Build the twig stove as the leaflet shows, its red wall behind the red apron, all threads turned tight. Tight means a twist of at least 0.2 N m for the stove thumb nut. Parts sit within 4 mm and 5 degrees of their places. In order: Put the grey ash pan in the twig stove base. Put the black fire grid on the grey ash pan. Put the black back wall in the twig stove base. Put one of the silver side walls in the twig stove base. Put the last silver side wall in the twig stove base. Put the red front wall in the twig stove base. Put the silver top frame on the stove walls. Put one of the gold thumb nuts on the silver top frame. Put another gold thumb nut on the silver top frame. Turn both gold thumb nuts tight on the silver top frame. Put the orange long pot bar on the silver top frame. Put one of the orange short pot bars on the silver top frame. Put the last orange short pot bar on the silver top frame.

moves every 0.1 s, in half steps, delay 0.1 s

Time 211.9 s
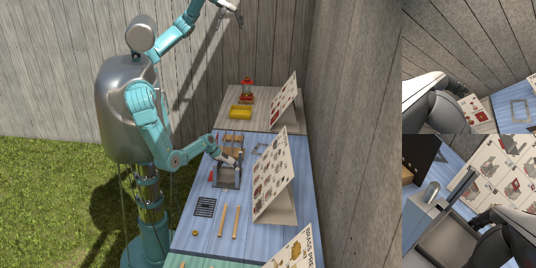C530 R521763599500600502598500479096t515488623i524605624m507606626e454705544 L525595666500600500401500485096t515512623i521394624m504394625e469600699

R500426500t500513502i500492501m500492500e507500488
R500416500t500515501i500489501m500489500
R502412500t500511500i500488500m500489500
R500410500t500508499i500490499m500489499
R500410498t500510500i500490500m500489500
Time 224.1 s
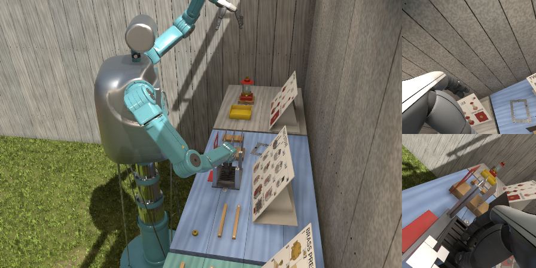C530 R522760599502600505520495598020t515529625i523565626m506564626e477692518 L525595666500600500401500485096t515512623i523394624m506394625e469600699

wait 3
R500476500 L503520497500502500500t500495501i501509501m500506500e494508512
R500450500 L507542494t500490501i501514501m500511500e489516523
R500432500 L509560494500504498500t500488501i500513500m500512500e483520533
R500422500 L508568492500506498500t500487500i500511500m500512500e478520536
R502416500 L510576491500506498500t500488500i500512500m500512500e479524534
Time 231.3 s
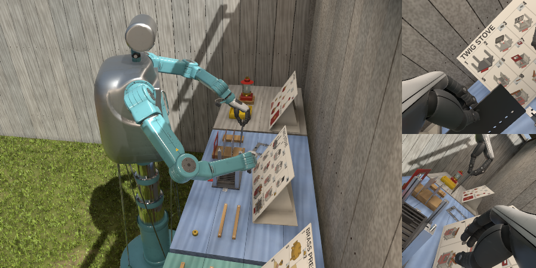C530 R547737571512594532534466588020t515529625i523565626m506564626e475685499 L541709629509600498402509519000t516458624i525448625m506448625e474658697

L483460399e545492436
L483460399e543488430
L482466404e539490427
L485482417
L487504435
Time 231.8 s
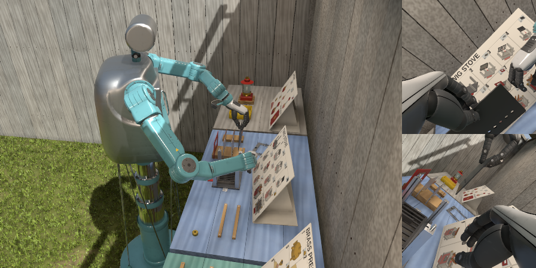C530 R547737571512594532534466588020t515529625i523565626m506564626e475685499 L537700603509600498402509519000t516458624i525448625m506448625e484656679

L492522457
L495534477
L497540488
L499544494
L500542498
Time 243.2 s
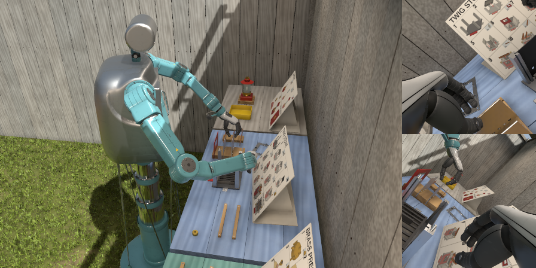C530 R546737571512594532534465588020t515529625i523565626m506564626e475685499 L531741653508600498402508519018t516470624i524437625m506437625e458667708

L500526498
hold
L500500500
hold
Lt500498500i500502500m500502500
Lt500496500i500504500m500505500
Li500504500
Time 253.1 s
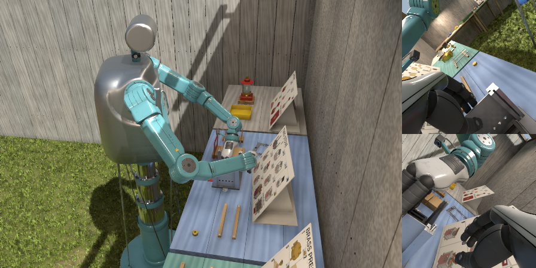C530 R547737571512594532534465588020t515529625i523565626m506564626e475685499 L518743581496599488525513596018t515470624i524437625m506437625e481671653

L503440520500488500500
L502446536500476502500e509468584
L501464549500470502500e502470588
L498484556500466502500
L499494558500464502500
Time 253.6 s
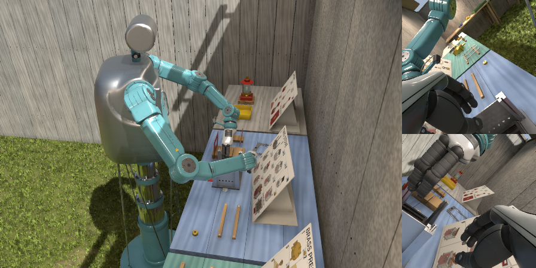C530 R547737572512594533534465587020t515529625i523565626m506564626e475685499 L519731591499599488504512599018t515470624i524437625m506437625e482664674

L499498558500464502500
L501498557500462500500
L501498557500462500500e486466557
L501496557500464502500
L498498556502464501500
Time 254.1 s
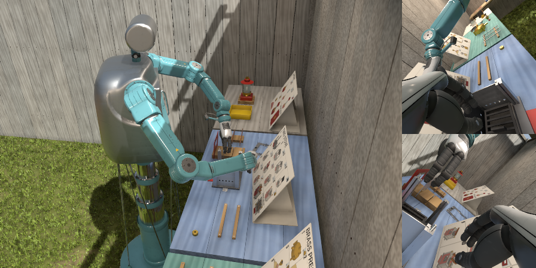C530 R547737571512594532534465588020t515529625i523565626m506564626e475685499 L519730606502599489470512595018t515470624i524437625m506437625e478656691

L498498556502464501500
L500498555500464502500
L501498557500462502500
L501498557500462500500
L501498557502462500500
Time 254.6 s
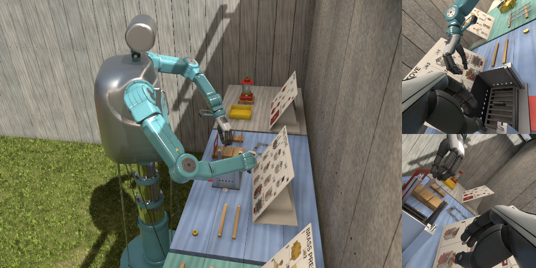C530 R547737571512594532534465587020t515529625i523565626m506564626e475685499 L519730622505599491440511579018t515470624i524437625m506437625e468658703

L501498557502464501500
L501498557502464501500
L501498557500462500500
L501498557500462500500
L501498557502464500500
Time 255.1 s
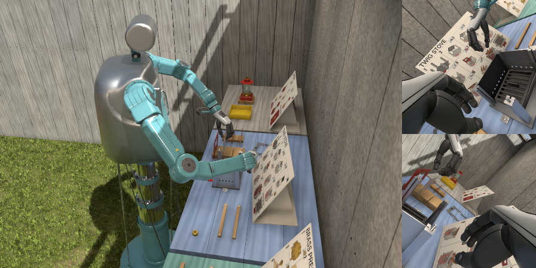C530 R547737571512594532534465587020t515529625i523565626m506564626e475685499 L520729637507600493416509554018t515470624i524437625m506437625e456663711

L502498555502464500500e472502519
L502500555502464500500
L500510555502464501500
L500524551502466501500
L500548535502478500500
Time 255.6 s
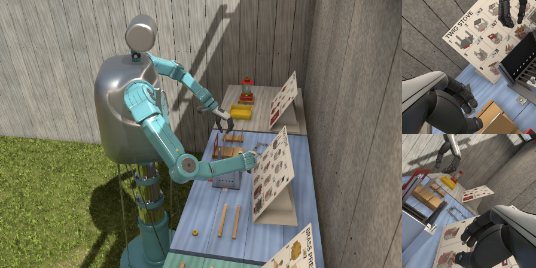C530 R547737571512594532534465588020t515529625i523565626m506564626e475685499 L520731652508600498403508523018t515470624i524437625m506437625e449665715

L500566516500490500500
L499564504500496500500
L500548500
L500526498
hold
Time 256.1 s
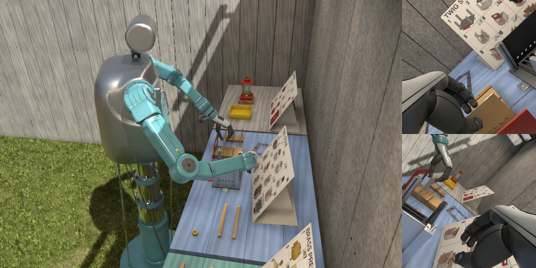C530 R547737571512594532534466588020t515529625i523565626m506564626e475685499 L520745654508600498402508519018t515470624i524437625m506437625e447672711

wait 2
L502498501
L502498501500502500500t500496500i500502500m500503500
L502498501t500494500i500504500m500505500
Lm500505500
Lt500495500i500504500m500505500
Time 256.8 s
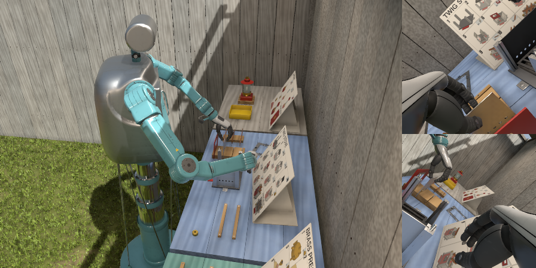C530 R547737571512594532534466588020t515529625i523565626m506564626e475685499 L521744654508600498402508520010t515466625i524440625m506441625e448672712

Lt500495500i500504500m500505500
Lt500495500i500504500m500505500
Lt500495500i500504500m500505500
Lt500499499i500505500m500501499
Lt500500499i500505500m500500499
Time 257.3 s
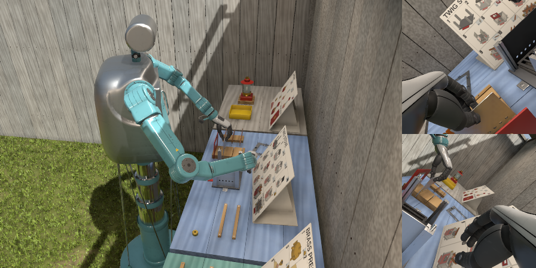C530 R547737571512594532534465588020t515529625i523565626m506564626e475685499 L521744654508600498402508520000t515460625i524445625m507446626e448672712

Lt501483494i498506498m499509496
Lt504467485i496512494m498516492
Lt506457475i495518490m498520488
Li496519490m497521487
L500500500i496519490
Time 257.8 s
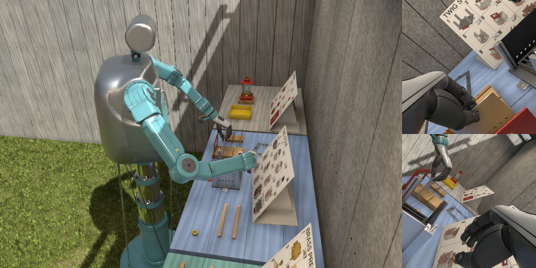C530 R547737571512594532534465588020t515529625i523565626m506564626e475685499 L520745655508600498402508520000t515457624i523447625m507447626e448672712

hold
hold
L500474500
L500446498500502500500e504470518
L502428491500512498500e509458521
L502428481500522500500e512456518
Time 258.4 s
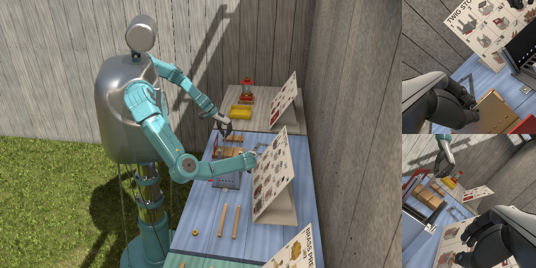C530 R547737571512594532534465588020t515529625i523565626m506564626e475685499 L520735654509600498403509523000t515457624i524447625m506447626e448666714

L504440474500530500500e517460510
L505456470500536500500e522464505
L505468470500538500500t506461476m497522486e523466503
L505472468500538500500
L505474468500538500500
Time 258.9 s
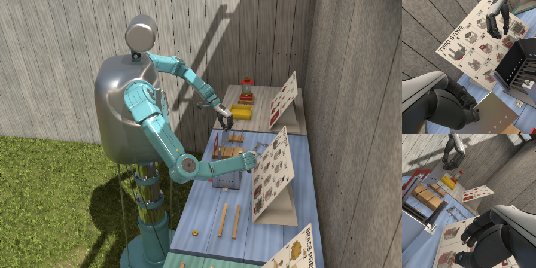C530 R547737571512594532534466588020t515529625i523565626m506564626e475685499 L522724646508600496415509553000t515457624i524447625m507447625e454657716

L505476470500538500500
L505476470500538500500
L505476470500538500500
L503474469500538502500
L503474469500538502500
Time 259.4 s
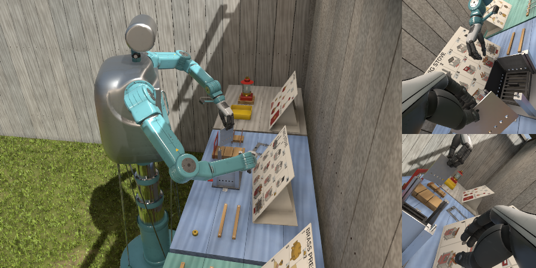C530 R547737571512594532534466588020t515529625i523565626m506564626e475685499 L523717638506600494439509579000t516457624i524447625m507447625e462648713

L505476468500538500500
L505476470500538500500
L503476470500538500500
L503474469498538500500
L505476468498538500500
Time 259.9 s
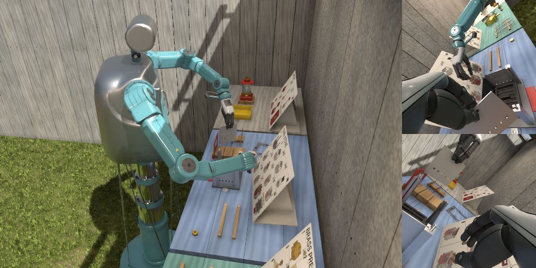C530 R547737571512594532534466588020t515529625i523565626m506564626e475685499 L524711629503600492470509595000t516457624i524447625m507447625e469647707

L505476468500538500500
L505476468500538500500
L505480468500538500500
L505488470502536500500e533500455
L504500472502534500500e530500454
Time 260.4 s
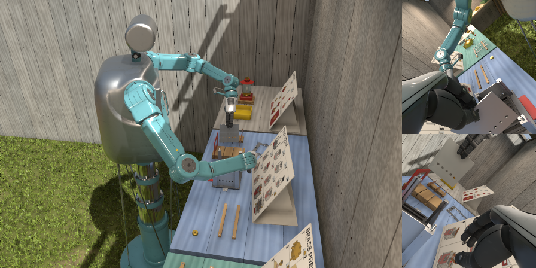C530 R547737571512594532534466588020t515529625i523565626m506564626e475685499 L525706621500600491505509600000t516457624i524447625m507447625e477648696

L503516479500526500500
L503530487500516500500
L501538494500508500500
L500538498t505461477m497523485
L498524500
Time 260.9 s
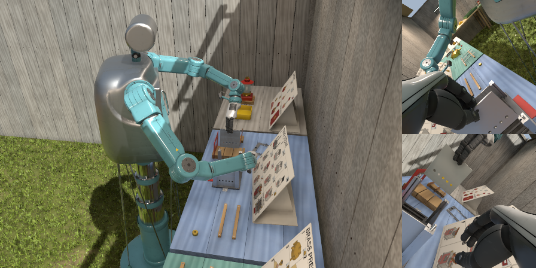C530 R547737571512594532534466588020t515529625i523565626m506564626e475685499 L525714617499600491519509598000t515458624i524447625m507448625e480653689

hold
hold
L500500500
hold
L502502501496504501500
L503504503492508502500
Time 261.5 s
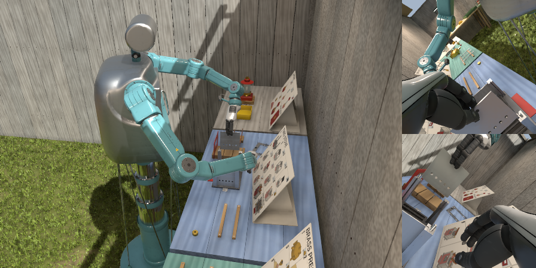C530 R547737571512594532534465588020t515529625i523565626m506564626e475685499 L525715618499600490520510598000t515458624i524447625m506448625e480654688

L501506504492506502500
L500504502
L500506502
L500506500
L500508500
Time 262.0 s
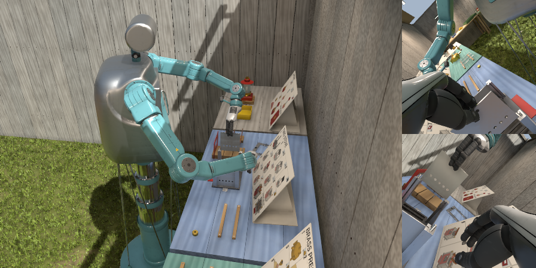C530 R547737571512594532534465588020t515529625i523565626m506564626e475685499 L526717618497599487522513597000t515458624i524447625m506448625e480656687

L500510500
L500512500
L500510500
L500510500
hold
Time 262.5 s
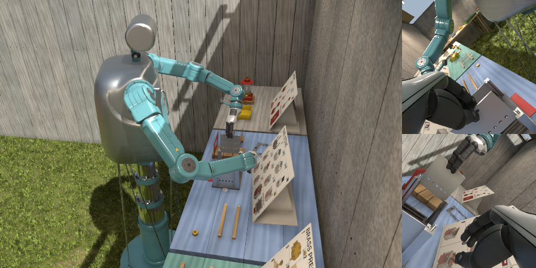C530 R547737571512594532534466588020t515529625i523565626m506564626e475685499 L526720618498599487522513597000t515458624i524447625m506448625e480658686

L500502500
hold
hold
L500518498500502498500
L500536498
L500552500e502520481
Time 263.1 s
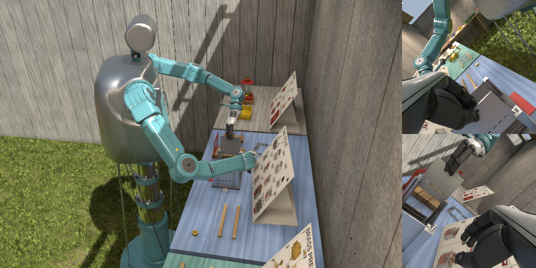C530 R547737571512594532534466588020t515529625i523565626m506564626e475685499 L525724618498599487523513596000t515458624i524447625m506448625e479661685

L502558500
L500560500
L500558500
L500548500
L500536500
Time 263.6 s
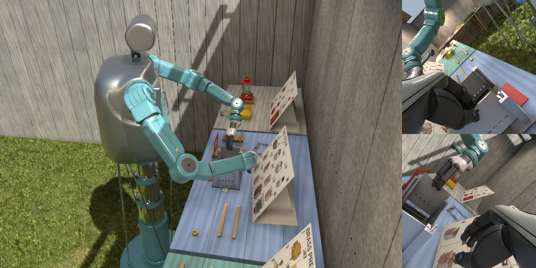C530 R547737571512594532534466588020t515529625i523565626m506564626e475685499 L526739618498599487523513596000t515458624i524447625m506448625e479668678

L500528500
L500522500t503470485i496515493m498518489
L500512500t501489496i499505498m499506497
L500504500t500501500i501500500m500499500
Lt500501500i502499500m500499500
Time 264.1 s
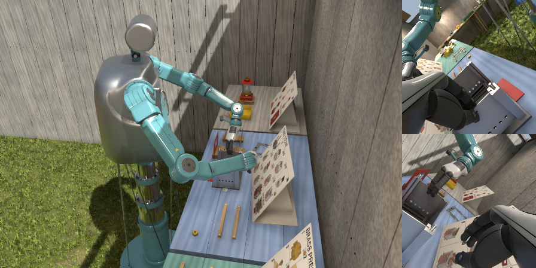C530 R546737571512594532534466588020t515529625i523565626m506564626e475685499 L526744618498599487523513596000t515459624i523446625m506447626e478670675

Lt500501500i500498500m500498500
Lt500501500i500498500m500498500
Lt500506499i500494499m500495499
Lt500511499i500491499m500491499
Lt500508500i500493500m500493500
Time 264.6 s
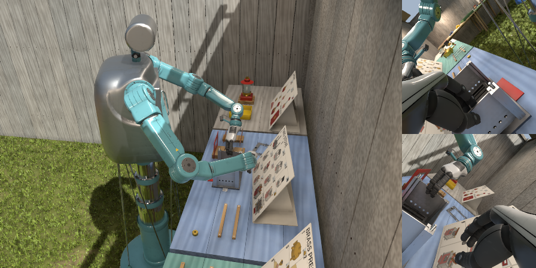C530 R547737571512594532534465588020t515529625i523565626m506564626e475685499 L526744618498599487523513596010t515465624i524440625m506441625e478670675

Li500497501
hold
hold
L500476500
L500452502500498500500
L496442511502488500500e497466558
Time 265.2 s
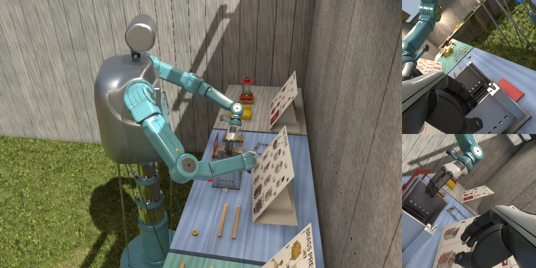C530 R547737571512594532534465588020t515529625i523565626m506564626e475685499 L526741618498599487523513596018t515470624i524437626m506437625e478668678

L492448520502476501500e486464573
L486464528500468502500e476474573
L484480530499466502500e466482567
L484490530498466500500
L486498528500464500500
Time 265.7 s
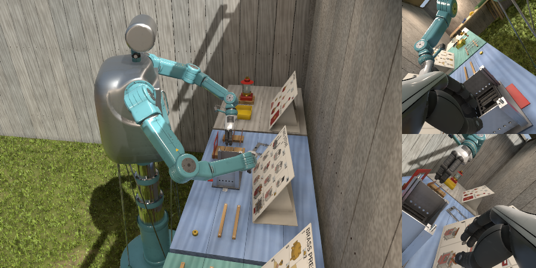C530 R547737571512594532534465588020t515529625i523565626m506564626e475685499 L523731624501599488498512599018t515470624i524437626m506437625e472661697

L486498530500464502500
L486498530500464502500
L486498530500464500500
L484498530500464500500e481466535
L484498530500464502500e484464530
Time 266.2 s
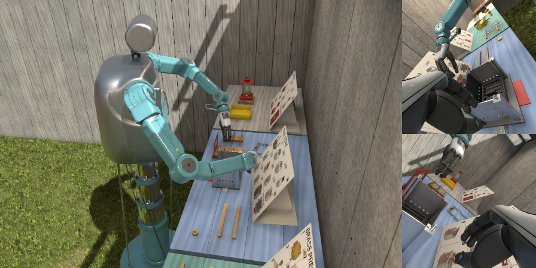C530 R547737571512594533534465587020t515529625i523565626m506564626e475685499 L519730632504599489465512593018t515470624i524437626m506437625e465655708

L486496528500464502500
L486496528500466502500
L484498528500466502500
L484500528500464502500
L486498530502462500500
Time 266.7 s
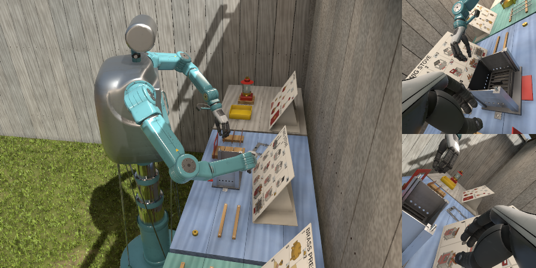C530 R547737571512594532534465588020t515529625i523565626m506564626e475685499 L515730640506599492437510577018t515470624i524437626m506437625e456654715

L488498529502462500500
L488498529500464500500
L488498529500464502500
L487498532502464501500
L486500530502464500500
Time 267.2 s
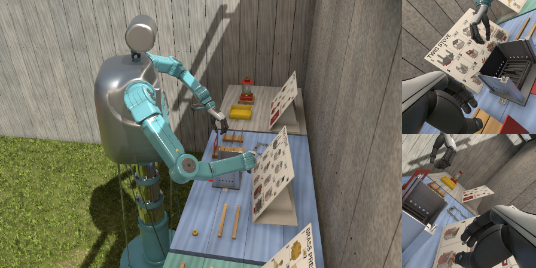C530 R547737571512594532534465588020t515529625i523565626m506564626e475685499 L512729648508600495415509552018t515470624i524437626m506437625e445661719

L486502530500464500500
L486510530500464500500
L488524527502466500500
L491548516502478501500e491524490
L496566507500490502500e500528484
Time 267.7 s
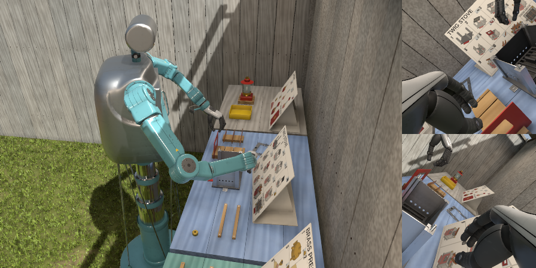C530 R547737571512594532534465588020t515529625i523565626m506564626e475685499 L509733656509600498403509522018t515470624i524437626m506437625e439666719

L499562502500496500500e501526485
L498546500
L500524500
L500508500
hold
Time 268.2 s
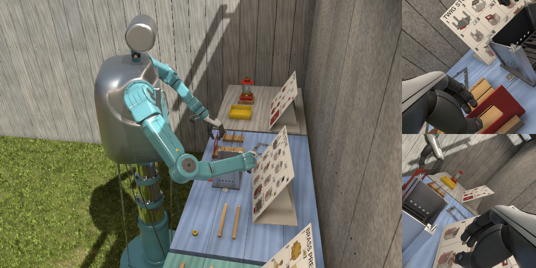C530 R546737571512594532534466588020t515529625i523565626m506564626e475685499 L508745657508600499402509519018t515470624i524437626m506437625e439671716

hold
Lt500495500i500506500m500505500
hold
Lt500495500i500506500m500505500
Lt500495500i500506500m500505500
Lt500496500i500506500m500505500
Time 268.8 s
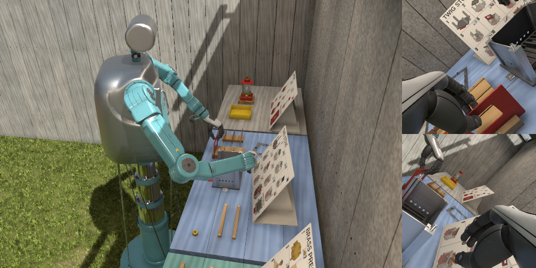C530 R547737571512594532534465588020t515529625i523565626m506564626e475685499 L508745657508600499402509519007t515465624i524443626m506442626e439671716

Lt500495500i500506500m500506500
Lt500495500m500505500
Lt500493498i499505498m500503498
Lt502477490i496513494m499510494
Lt505464479i494519490m498516489
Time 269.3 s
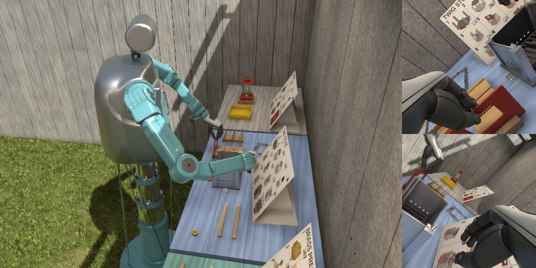C530 R547737571512594532534465588020t515529625i523565626m506564626e475685499 L508744657508600499402508519000t515461625i524448626m506448625e439671716

Lt506461476i494521489m498518488
Li494522489m498519488
Lt506462477
hold
hold
L500474500
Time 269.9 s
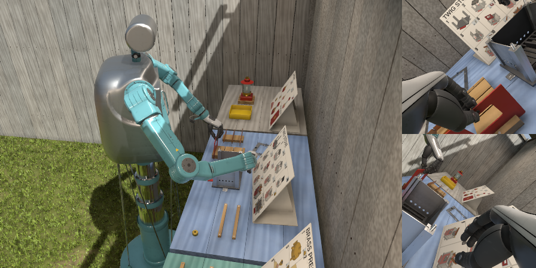C530 R547737571512594532534465588020t515529625i523565626m506564626e475685499 L508745657508600499402509519000t515459624i524449626m506448625e439671716

L500448498
L501428494
L499420488
L499420469
L500426449
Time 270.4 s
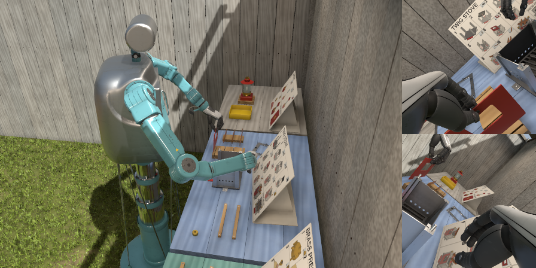C530 R547737572512594532534465588020t515529625i523565626m506564626e475685499 L508727654509600499402509519000t515459624i524449626m506448625e440665719

L502436428e555506473
L503444413e568514458
L501450407e572520447
L501450407e573520436
L501452407e574516430
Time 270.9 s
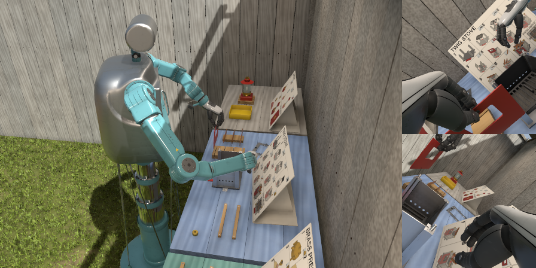C530 R547737571512594532534466588020t515529625i523565626m506564626e475685499 L508712631508600499402509519000t515459624i524449626m506448625e457669707

L501450407e572512422
L502452409e569506416
L502458411t506462477i494523488e562502414
L501476424e546504424
L501498440e527508440
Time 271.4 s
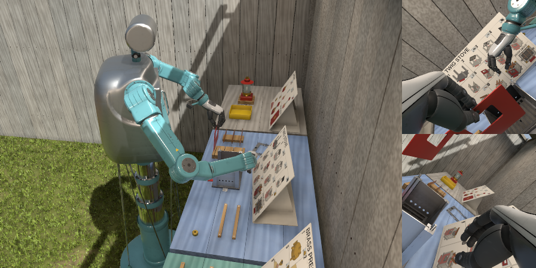C530 R547737571512594532534466588020t515529625i523565626m506564626e475685499 L508701608508600499402508519000t515459624i523449626m506448625e474670685

L499520461e508514463
L499532478e496516482
L500540490e491518496
L500542498e488518503
L500540500e487516505
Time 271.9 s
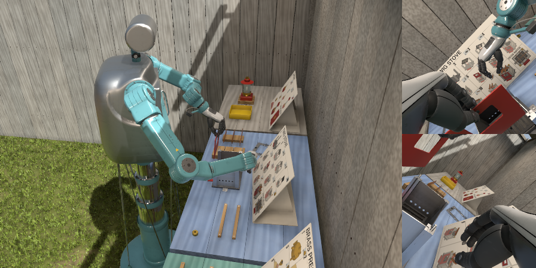C530 R547737571512594532534466588020t515529625i523565626m506564626e475685499 L508710602508600499402508520000t515459624i523449626m506448625e474675680

L500534502e486512503
L498522500e492508502
hold
hold
hold
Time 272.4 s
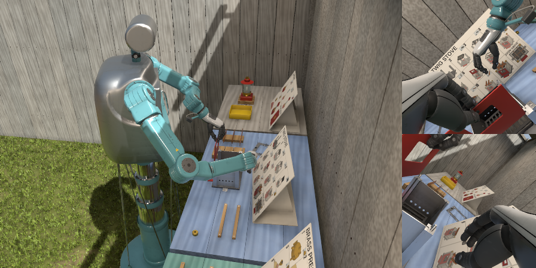C530 R547737571512594532534465588020t515529625i523565626m506564626e475685499 L508715602508600499402508519000t515459624i523449626m506448625e472677680

L500500500497500497500
L499504502496500493500
L497506503496500491500
L496506501496500493500
L498506500497500497500
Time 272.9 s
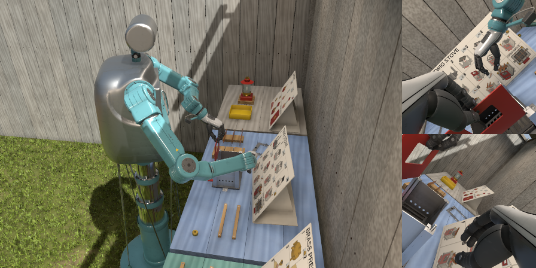C530 R547737571512594532534465588020t515529625i523565626m506564626e475685499 L508716602514599496403514519000t515459624i523449626m506448625e470678682

L500506500
L500508500
L500508498
L500510500
L500510500
